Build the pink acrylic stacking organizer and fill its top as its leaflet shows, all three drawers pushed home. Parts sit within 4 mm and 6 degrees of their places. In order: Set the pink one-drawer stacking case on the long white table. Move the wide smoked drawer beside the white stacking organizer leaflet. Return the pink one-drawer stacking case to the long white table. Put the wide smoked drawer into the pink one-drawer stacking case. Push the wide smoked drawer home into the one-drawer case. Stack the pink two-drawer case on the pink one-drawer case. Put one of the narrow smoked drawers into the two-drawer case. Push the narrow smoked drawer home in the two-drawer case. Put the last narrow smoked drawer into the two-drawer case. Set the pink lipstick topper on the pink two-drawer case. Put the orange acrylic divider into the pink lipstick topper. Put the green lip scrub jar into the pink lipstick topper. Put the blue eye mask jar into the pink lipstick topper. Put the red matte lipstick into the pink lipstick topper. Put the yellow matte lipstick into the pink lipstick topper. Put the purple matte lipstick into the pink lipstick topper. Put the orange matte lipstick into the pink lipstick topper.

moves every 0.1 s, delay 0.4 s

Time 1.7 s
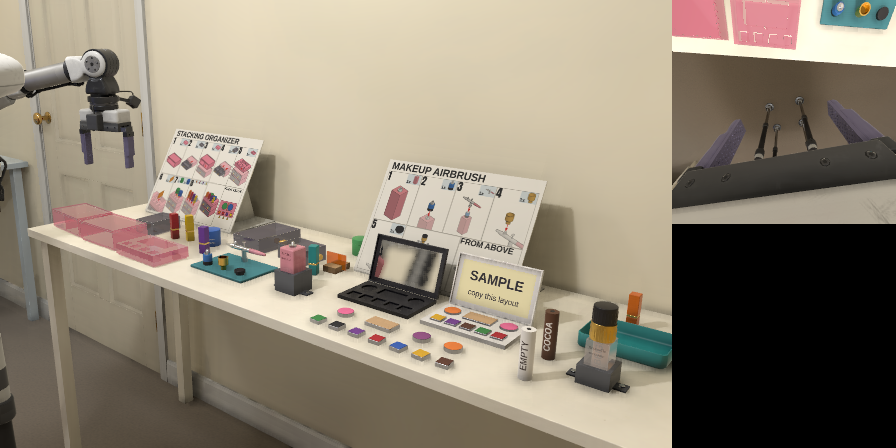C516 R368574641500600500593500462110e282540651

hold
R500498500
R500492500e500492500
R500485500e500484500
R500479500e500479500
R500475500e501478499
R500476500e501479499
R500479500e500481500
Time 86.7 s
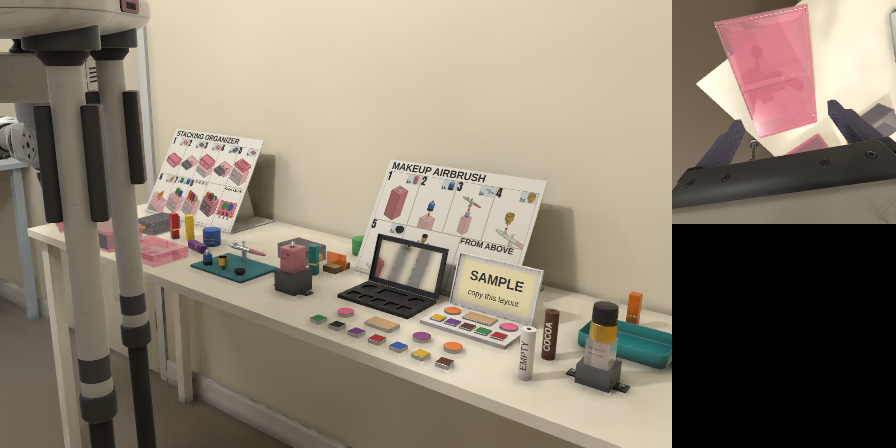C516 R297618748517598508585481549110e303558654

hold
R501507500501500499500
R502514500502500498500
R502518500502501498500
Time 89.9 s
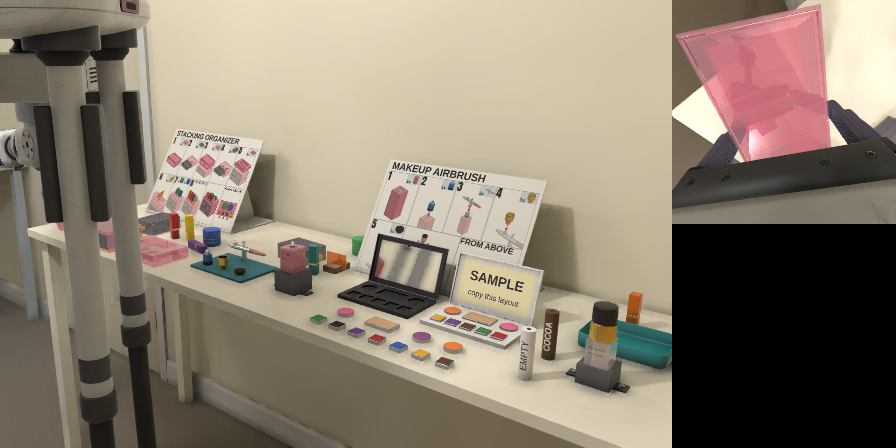C516 R298627750522597513585474547108e304564654

hold
R502486499
R505472495500499500500
R513467486500496500500
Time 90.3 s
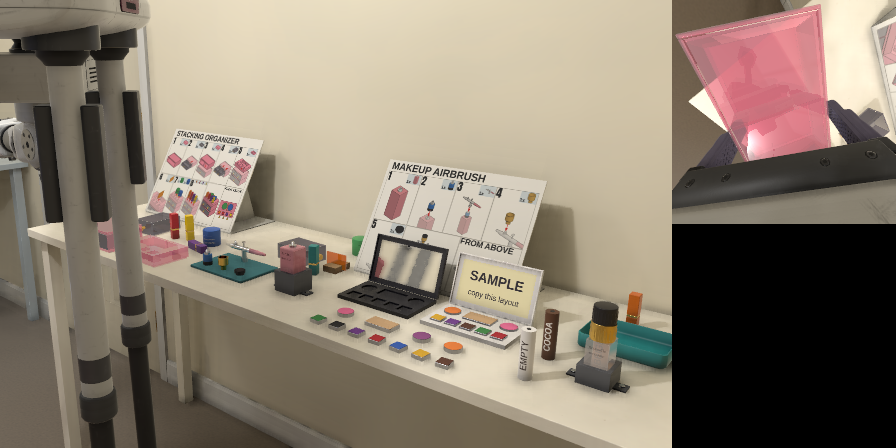C516 R298618750522597513585474547108e302559654

R524471476500494500500
R531482469500493500500e470500466
R535492466500492500500
R536498465499491499500
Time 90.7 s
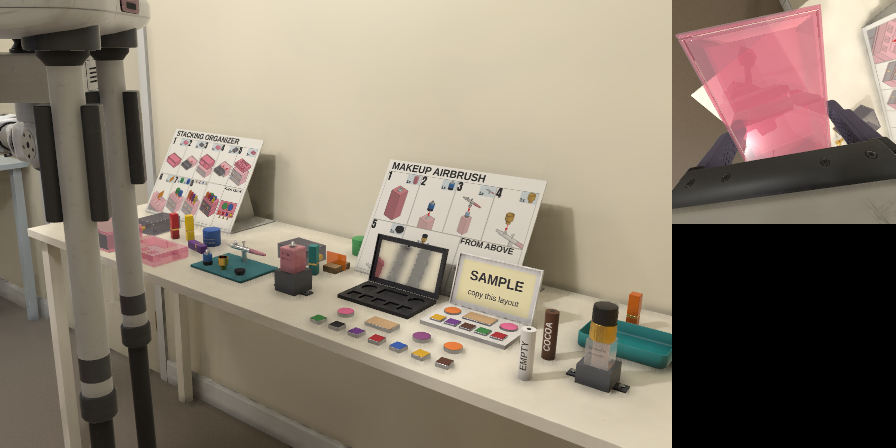C516 R301609748522597514583474549108e298556650

R537499464499491499500
R537499464500491499500
R536499464500492499500
R536499465500492499500
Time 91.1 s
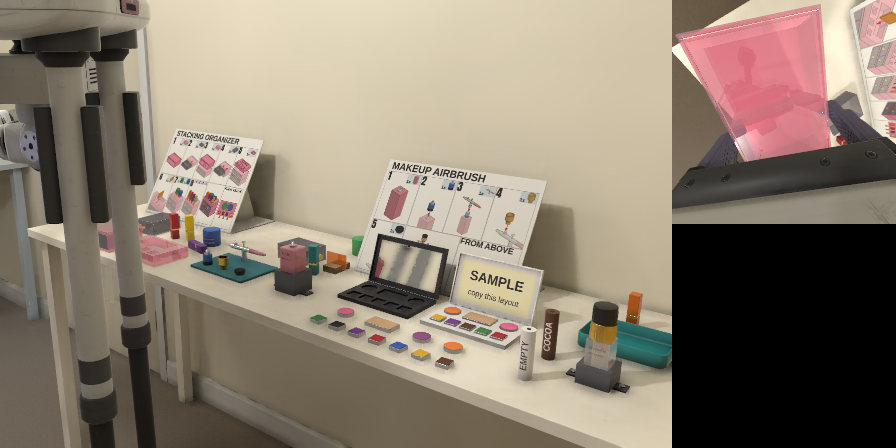C516 R316605734519597516576475559108e286556636

R536501466499491500500
R533509469499492500500
R527517474500494499500e497512492
R517521484500496499500
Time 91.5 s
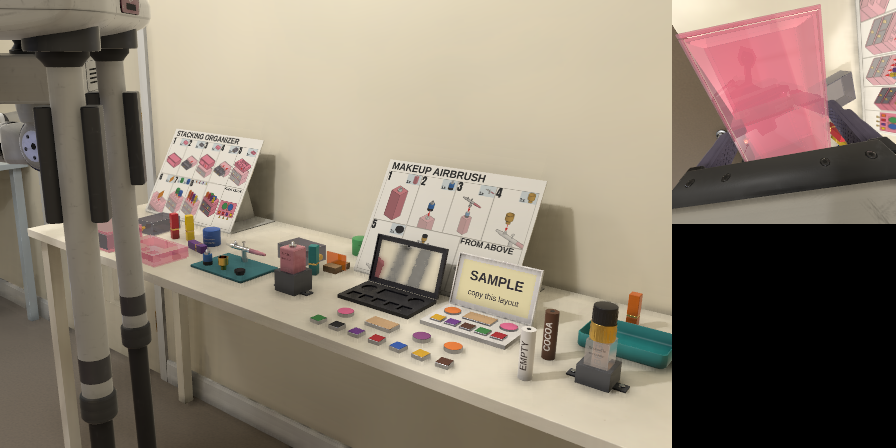C516 R332605719518597519568474569108e281556627

R507520493
R503511498
hold
hold
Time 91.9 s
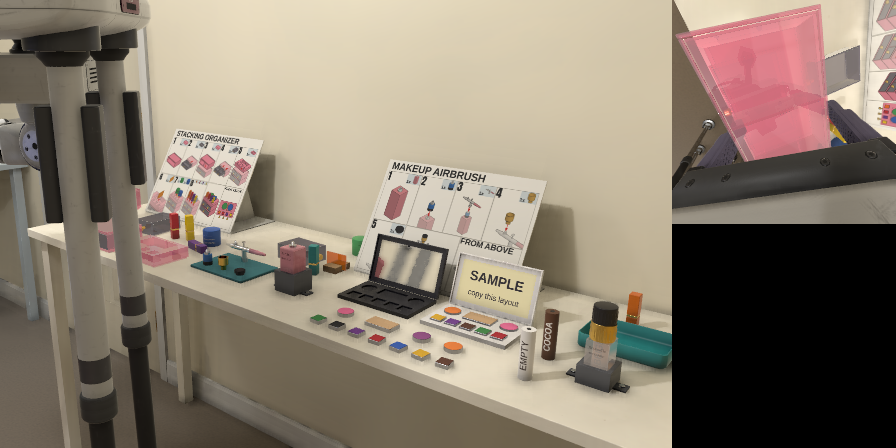C516 R343612708516597520561474575108e280559624

hold
R498501496
R497503492
R497503490
R497503491
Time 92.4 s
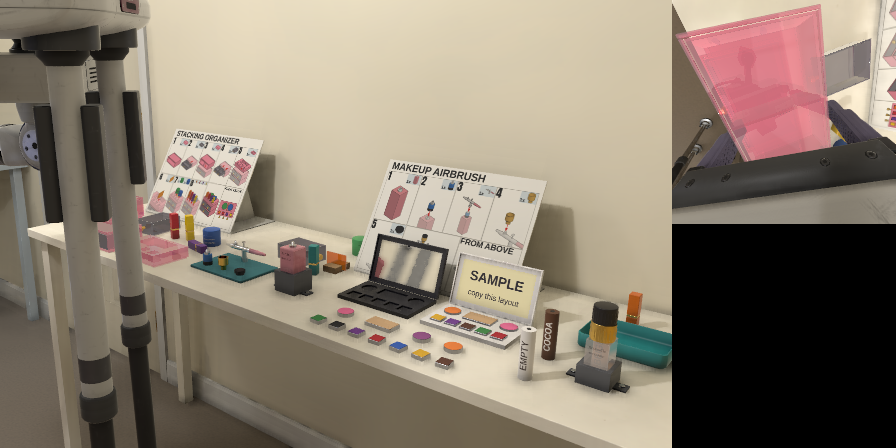C516 R344615707516597520560474575108e280561624

R498505494
R499506498
R500506500
R500505500
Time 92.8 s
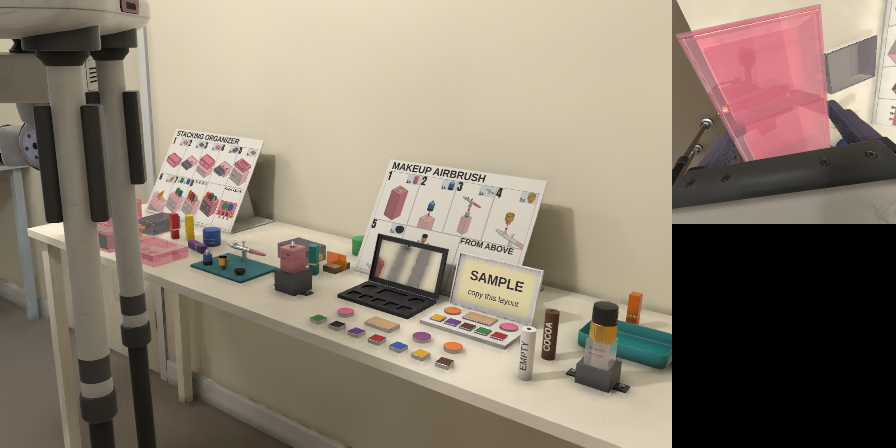C516 R343616704516597520560474575108e278562620

hold
hold
hold
R500501500500500500510
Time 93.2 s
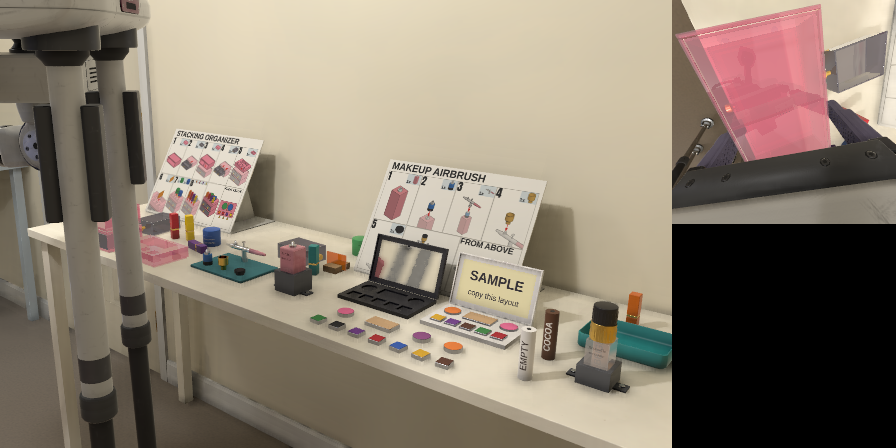C516 R343619703516597520561474575108e278563620

hold
hold
hold
hold
R500500500
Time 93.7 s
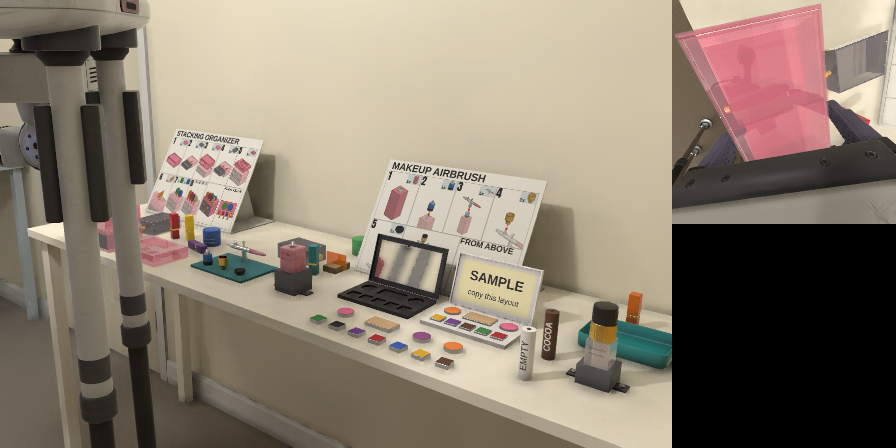C516 R343620703516596521560474575107e278564620

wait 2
R499496500502500498500
R498491499504500497500
R496484495
R495479492500500501500
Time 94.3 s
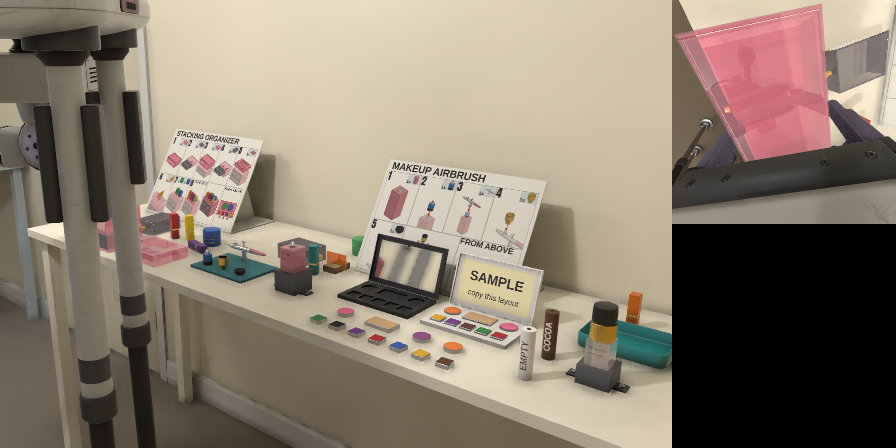C516 R343620703516597520560474575110e278564620

R494476491497500502500
R496476494496500503460
R506479508495499504460
R519484524493498505460
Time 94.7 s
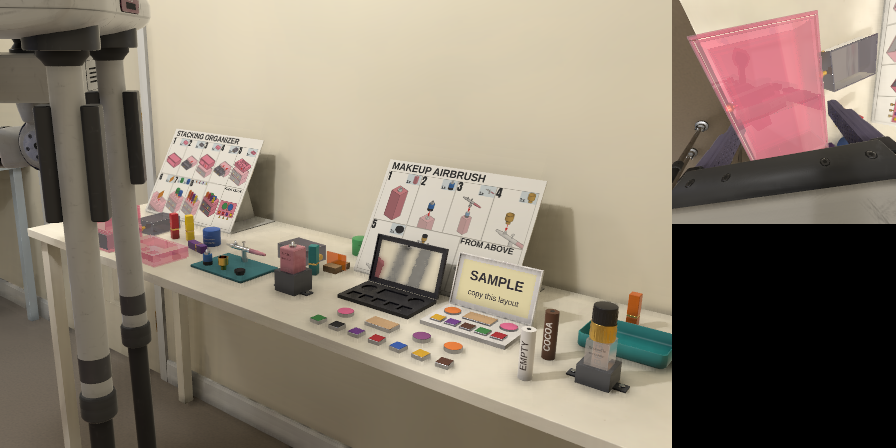C516 R341615702519595524560470574110e276561615

R527498533492498505500
R529512535492497505500
R529521534492497506460
R528526533493497506460
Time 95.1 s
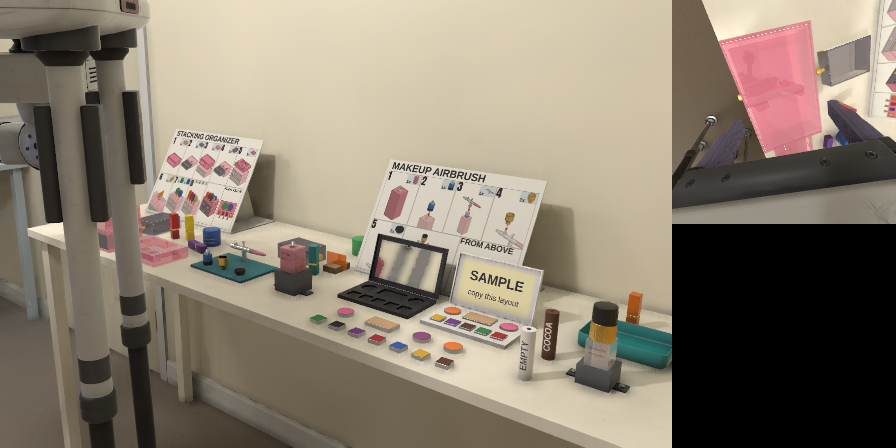C516 R341606701515597519560476576110e277555619

R524533529494498505460
R518536523496498504460e532518529
R511539513498499502460
R504539505499499500465
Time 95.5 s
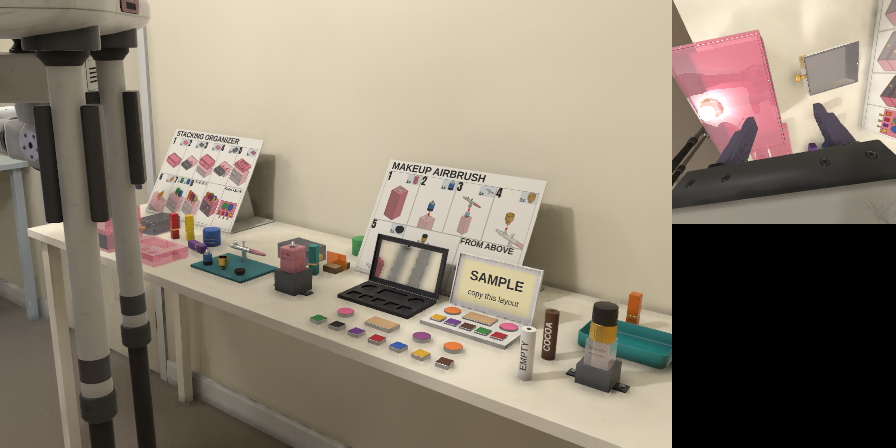C516 R355610718505600505558493581070e296551648

R500518502
hold
hold
hold
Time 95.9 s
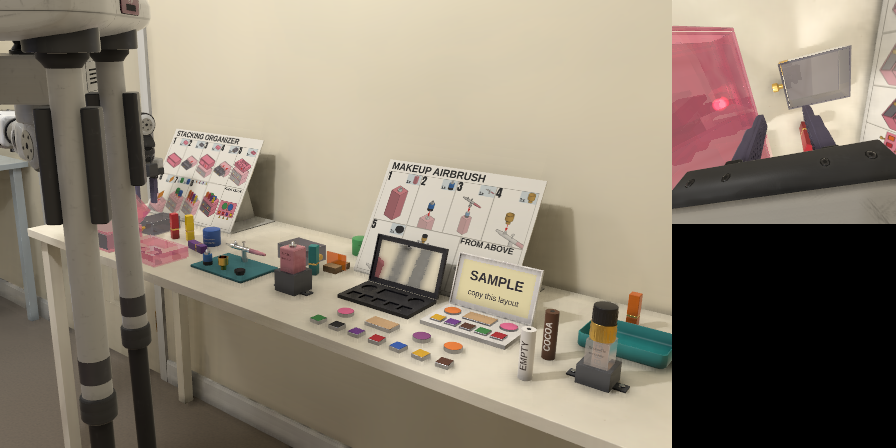C516 R362624726499600499557502582034e306558657

hold
hold
R502508500
R503516501501500501500
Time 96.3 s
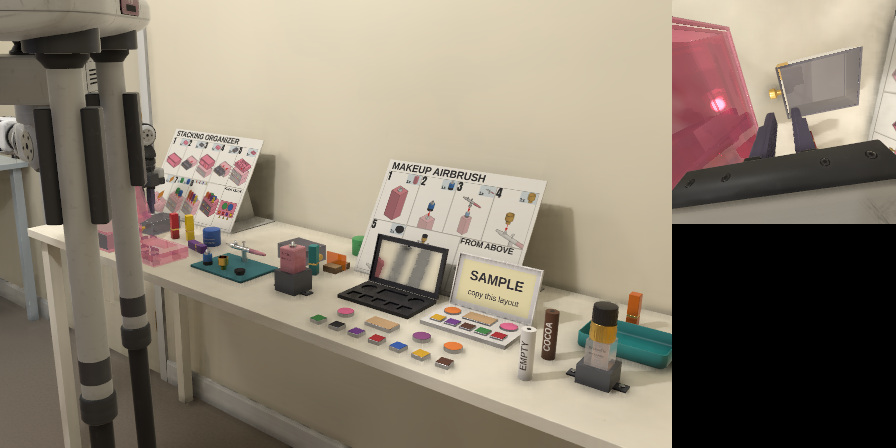C516 R361626726500600499556501583020e306558657

R502521501
R500522500
R500523500
R500521500
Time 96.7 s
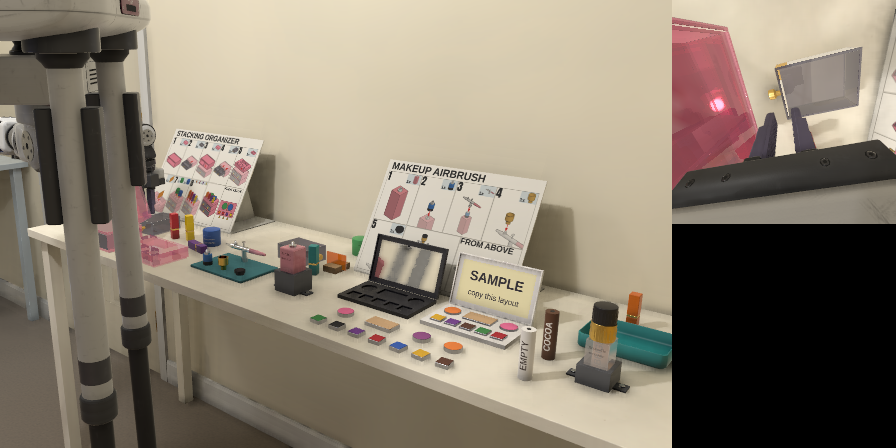C516 R362628726500600500556501583020e306560657

R500512500
hold
hold
hold
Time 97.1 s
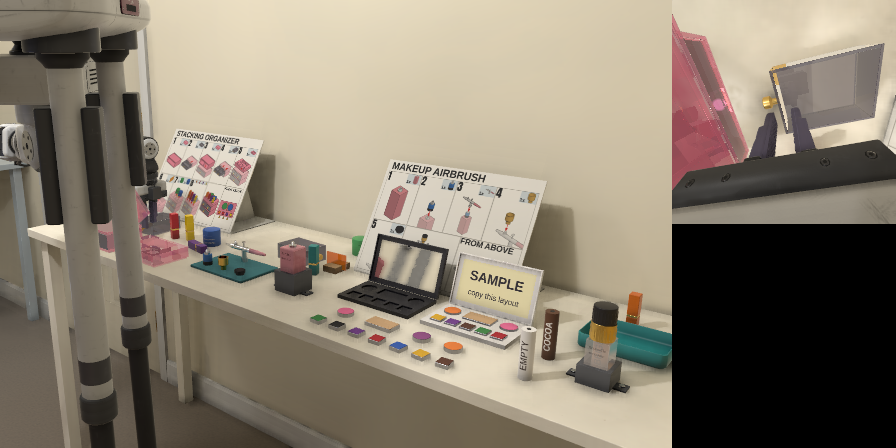C516 R362638727499600500556501583020e308564657

R500501500501500499480
hold
hold
R499501500500500500500
